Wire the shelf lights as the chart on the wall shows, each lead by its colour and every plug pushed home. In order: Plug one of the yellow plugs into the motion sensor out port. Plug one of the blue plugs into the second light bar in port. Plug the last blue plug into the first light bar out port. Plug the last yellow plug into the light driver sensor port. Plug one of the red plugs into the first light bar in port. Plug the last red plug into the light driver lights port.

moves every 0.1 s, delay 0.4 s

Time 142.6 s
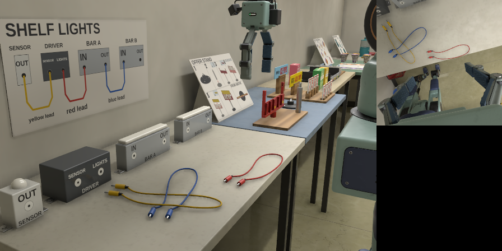C515 R549532489500600500551500586138e575414420

hold
B501498500
B502493500
B504485499
B506478499
B507473499
B508470499
B509468498
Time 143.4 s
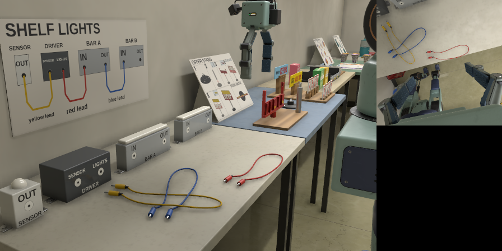C515 R550532493500600501551499586138e576414423

B509467498
B509468499
B508471499
B507476499
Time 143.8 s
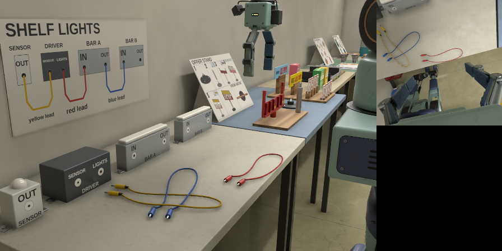C515 R553532504500600500551500586138e580414436

B505482499
B503489500
hold
hold
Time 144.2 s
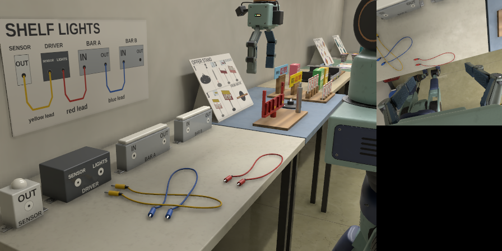C515 R557532518500600500552500586138e583414448

hold
hold
hold
hold
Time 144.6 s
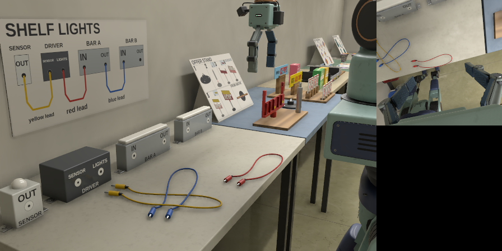C515 R558532520500600500552500586138e584414451

R491505494500499501460
R480510488500498501460
R466517480501497501460
R456522473501496502460
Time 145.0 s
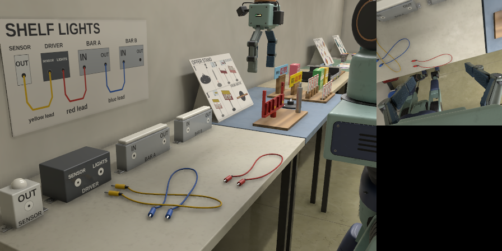C515 R558532520500600500552500586138e584414451

R451525470501495502460
R450526469501494503460
R448526469501494503460
R449525469501495503460
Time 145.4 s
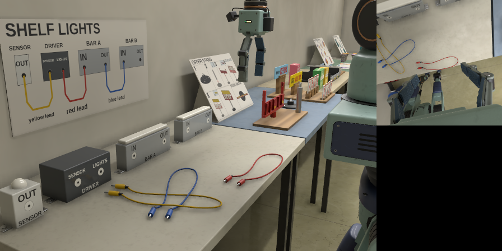C515 R544539512498600501548500588108e580415451

R449525469501495503464
R449526469501495503500
R448526469501495503500
R449526469501495504500
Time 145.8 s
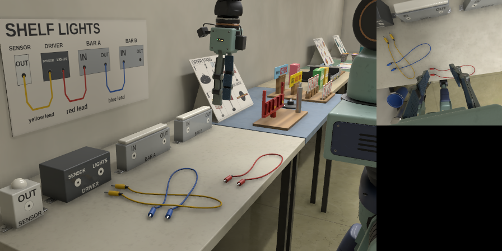C515 R522550499495600503540500591050e570418453

R448526469501495504500
R449526469501495503500
R449526469501494503500
R450527470501495504500
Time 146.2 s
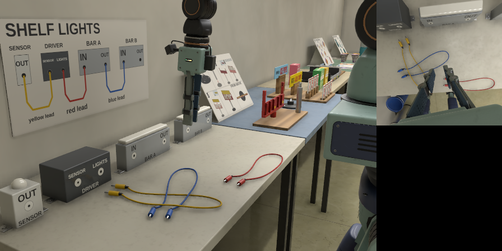C515 R499562485491599504533500594028e555425454

R453529472500496504500
R457531474500496503500
R465532480500496502500
R473531485
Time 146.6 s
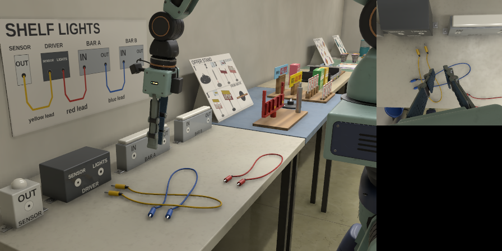C515 R477573472487599504526500597028e538435450

R483527491500499502500
R491522495
R497512499
hold
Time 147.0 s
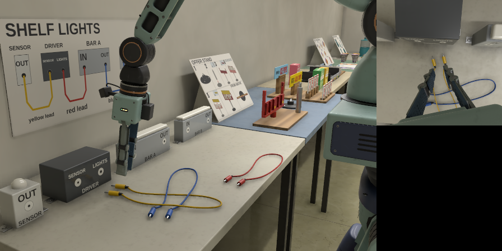C515 R460589462484599503521500598028e525449447

hold
hold
R500500500
R499502499
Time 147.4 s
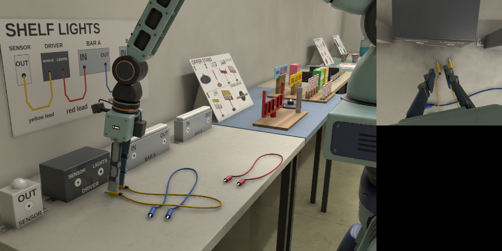C515 R459593461483598503521500598028e522454447

R499504499501501500500
R499506499
R498505499500501500500
R499505501
R500505501
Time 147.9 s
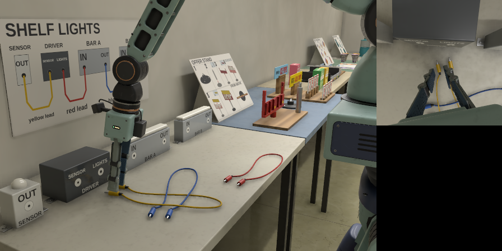C515 R459593461483598503521500598028e521454446

R500506500
R499505500
R500505500
R500505500
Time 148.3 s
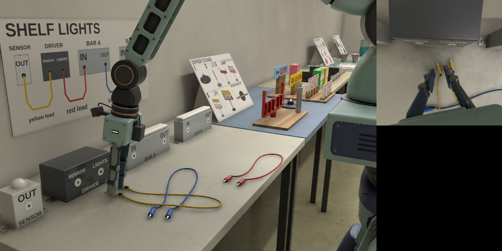C515 R458596461483598504522500598028e520456446

R500506500
R500500500
hold
hold
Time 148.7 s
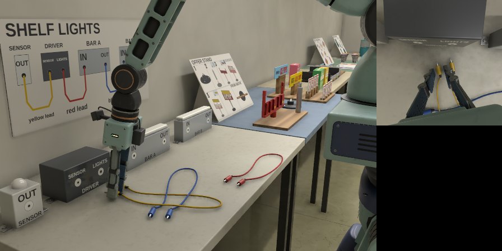C515 R458598461483598504522500598028e520457446

hold
hold
hold
R500501500
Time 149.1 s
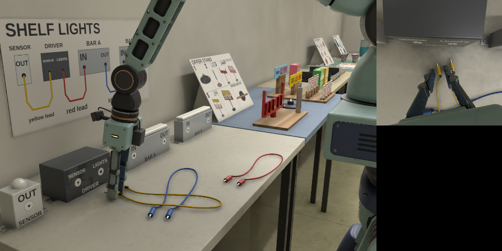C515 R458598461483598504522500598028e520457446

R500501499500500500472
hold
hold
R500501500
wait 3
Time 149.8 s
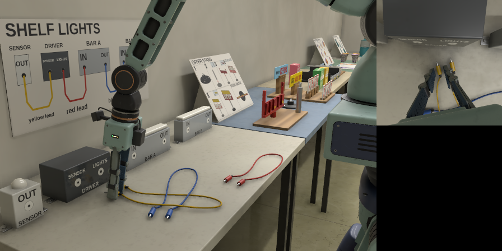C515 R458598461483598504522500598017e520457446

hold
R502489498
R504476496500501500500
R507458493
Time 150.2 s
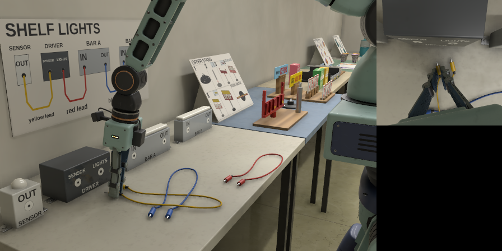C515 R458598461483598504522500598011e520457446

R510447490500501499500
R513440486500501499500
R514441480500501499500
R517446470499502499500
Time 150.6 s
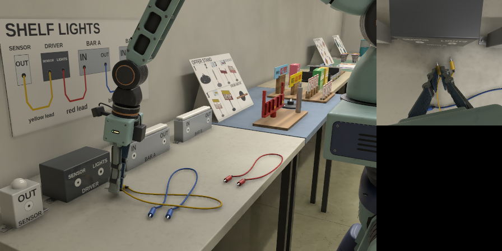C515 R460588459482598504523500597011e524449444

R519456460
R520474450500502499500
R519491442
R515507439500502499500
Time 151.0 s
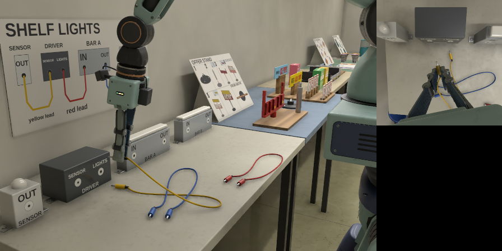C515 R465566452483598505525500597011e538431436

R509519440500503499500
R497532447500505500500
R485541456499507500500
R474547468499509500500
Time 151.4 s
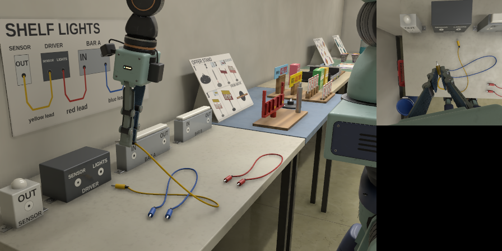C515 R473557430483598505527500596011e544424421

R467547480500509501500
R462540491500508501500
R459530501499506501500
R459519511499505501500
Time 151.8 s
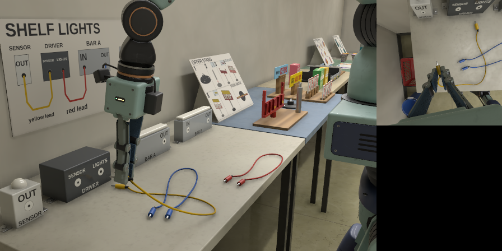C515 R470572408485599506536500593011e532435407

R460511516499504501500
R461505520500503501500
R462502522500502501500
R463501523500502501500
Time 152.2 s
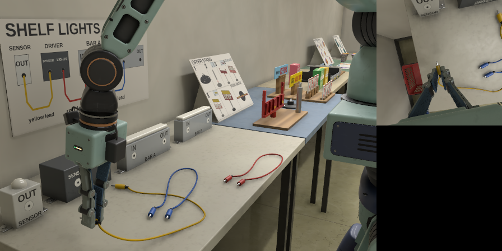C515 R454588406486599508546499589011e519453404

R464500522500502501500
R470500518
R478500513500501501500
R488500507
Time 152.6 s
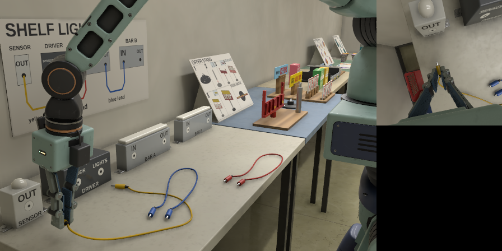C515 R437590414486599509550499587011e513464411

hold
hold
hold
R501500504
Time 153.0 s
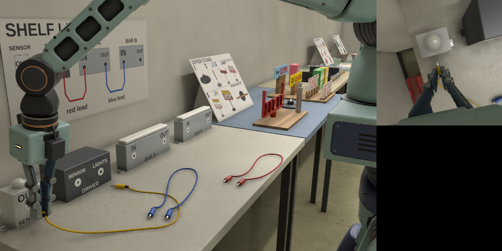C515 R426590421486599509551500586011e509473415

R501500507
R500499508
R498499505
R495500503
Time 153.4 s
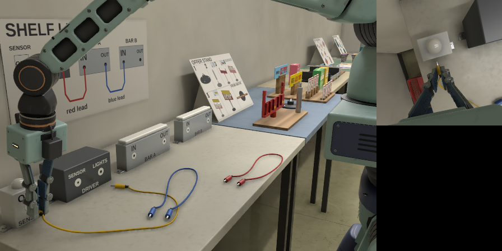C515 R425590422485599509551500586011e509473415

R493500504
R490500506
R486500509501500502500
R484500511
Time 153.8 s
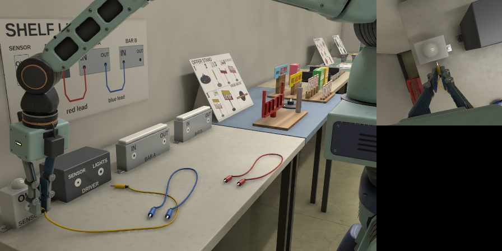C515 R425590424485599509551500586011e509474417

R482499511502500504500
R483499511
R487499508
R491499506501500504500
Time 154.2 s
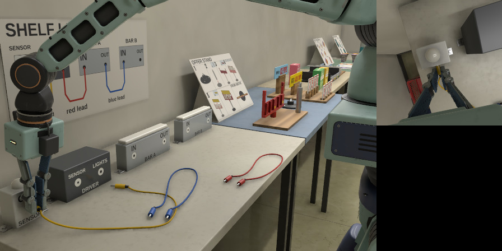C515 R422590426486599509551499586011e508478418

R495500503501500502500
R498500502
R500500501500500501500
R500500501
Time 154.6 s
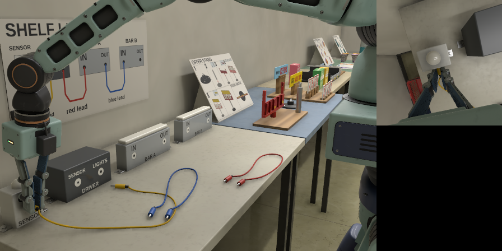C515 R421590426486599509551499586011e508479418

R500500501
hold
hold
R500500501500500500517
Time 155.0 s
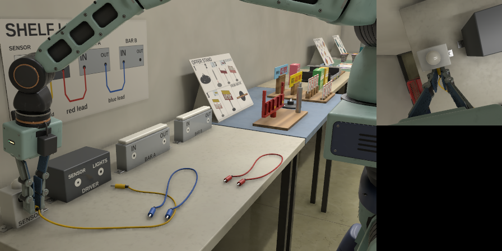C515 R421590426485599508551500586011e508477418

hold
hold
hold
hold
hold
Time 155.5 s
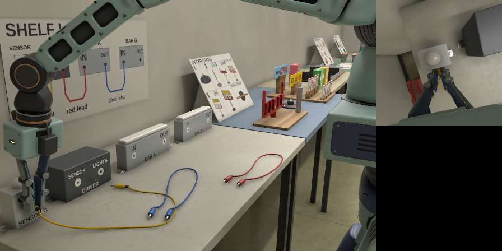C515 R421590427485599508551500586014e508477418

R503494498
R507484496
R516478497500492500500
R529480502500477500500
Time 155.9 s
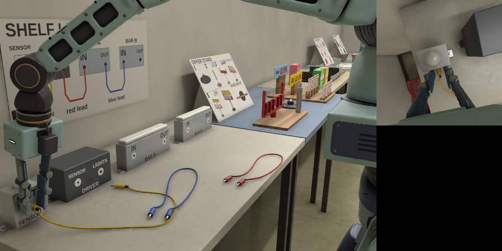C515 R421590427485599509551500586028e508477418

R540487507500464500500
R545494509500456500500
R547499511500452499500
R547501511500452499500
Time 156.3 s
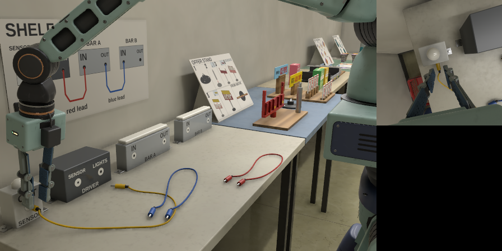C515 R429582426484598506537500593028e512463420

R547501512500451499500
R548500512499451499500
R548501513499450499500
R548501513500451499500
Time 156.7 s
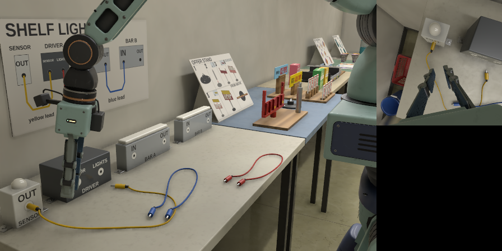C515 R446581430483598497478499598028e522449438

R544509512500457499500
R538522510499466499500
R528530507499479499500
R516527504500491500500
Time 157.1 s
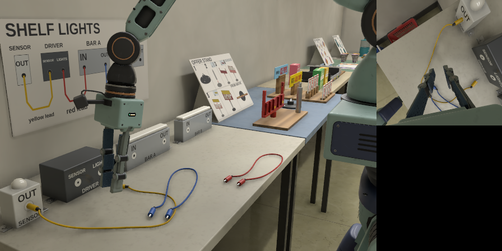C515 R467581435489598486418499557028e532446457

R508519502
R503508501
R501502501500500499500
R500500500
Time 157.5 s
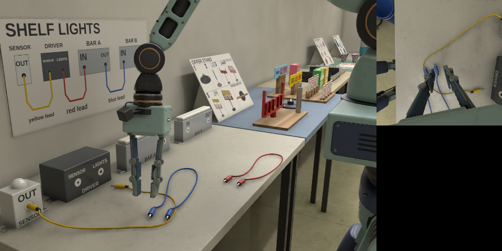C515 R482591439497598483401500517028e534451466

hold
R500503500
R500508499
R500511499
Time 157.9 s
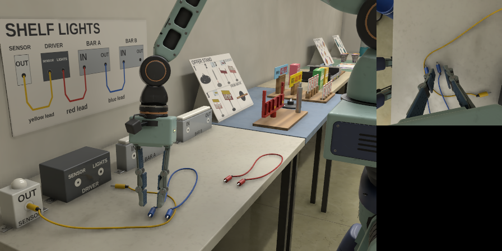C515 R483594439497598483401500517028e533453466

R500510499
R500507500
hold
R500501500500500500472
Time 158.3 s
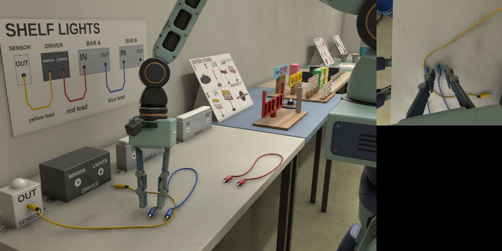C515 R483596439497598483401500517028e531455466

hold
hold
hold
hold
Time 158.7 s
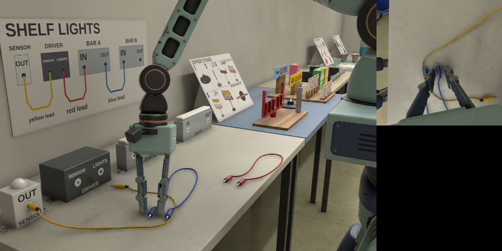C515 R483598439497598483401500517028e531456466

hold
R500495502500502500500
R501485505500506500500
R503475513500511500500
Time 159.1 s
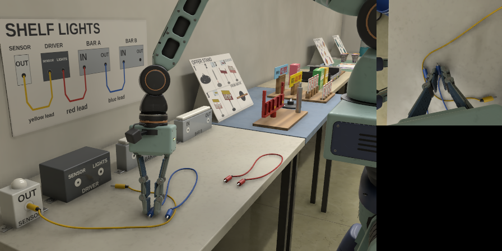C515 R483598439497598483401500517011e531456466

R506469525500517500500
R510474539500522500500
R515485552500526500500
R517494560500528500500
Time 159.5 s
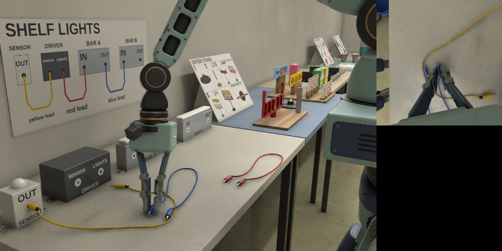C515 R483592441495599484403500526011e534451466

R517497563499528500500
R517496562500527500500
R518497563500528499500
R517498562501527500500
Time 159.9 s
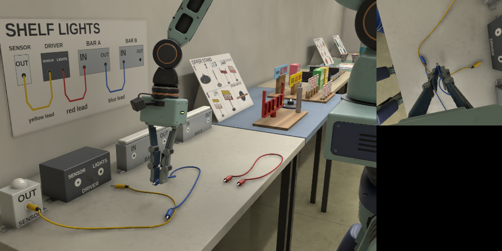C515 R489585459490599486416500555011e546443472

R517499562501527500500
R517499562500528500500
R517500562500528500500
R517501562501527500500
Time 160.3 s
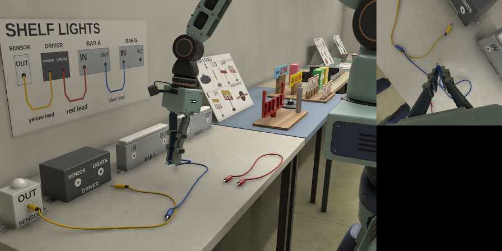C515 R496583486485598490446500584011e557443480

R517502562501527500500
R518503562501527499500
R517503562501528500500
R516504561501527500500
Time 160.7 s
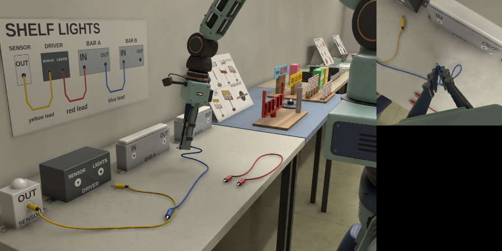C515 R504583513483598497485500599011e562446486

R515505559500525500500
R510506552501520500500
R503508542501513500500
R496509530501507500500
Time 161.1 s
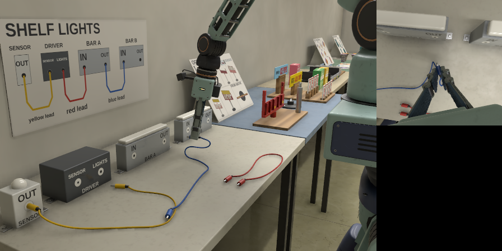C515 R512584540483598504527500596011e564454492

R493510523
R494507515
R497503506
R499500501
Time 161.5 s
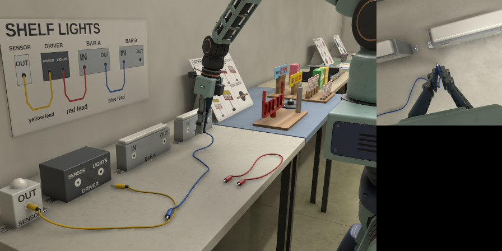C515 R515587561485599508550501586011e562465497

hold
hold
R499500505
R498500509
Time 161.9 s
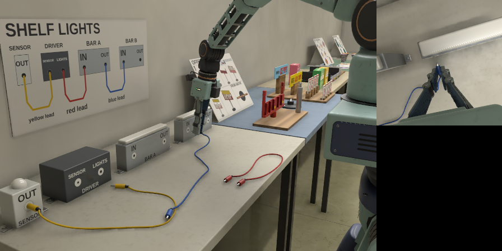C515 R513590566485598509551500586011e561470498

R496500509
R495500507
R494500505
R493501504
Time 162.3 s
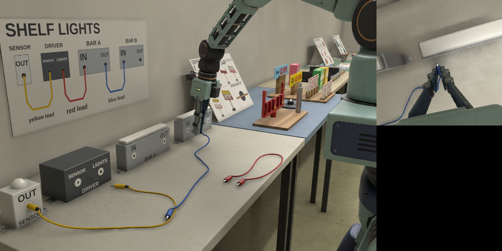C515 R513590568485598509551500586011e561472499

R490500505
R488499507501500501500
R486499509502500503500
R484499510503501504500
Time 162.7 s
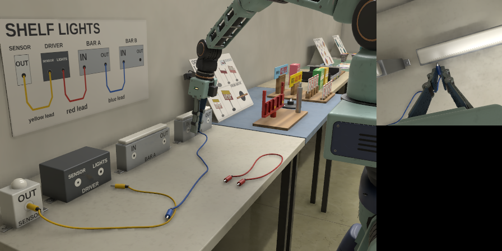C515 R510590570485598509551500586011e559476500

R486498509
R488498508
R492499506502500502500
R496499503502500501500
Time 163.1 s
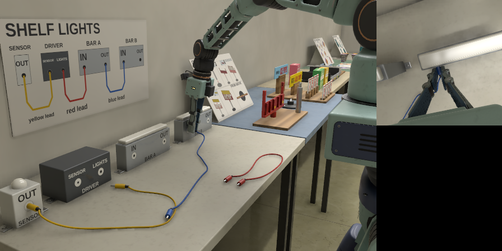C515 R508590572485599508551501586011e558479500

R499500501
R501500500501500500500
R501500500
hold
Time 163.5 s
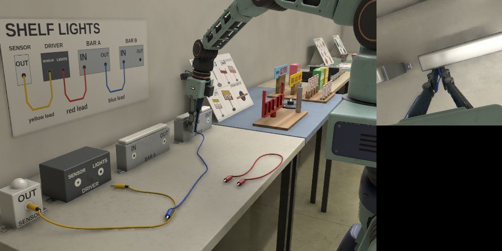C515 R508590572485599508551500586011e558479500

hold
hold
R501500500500500500517
hold
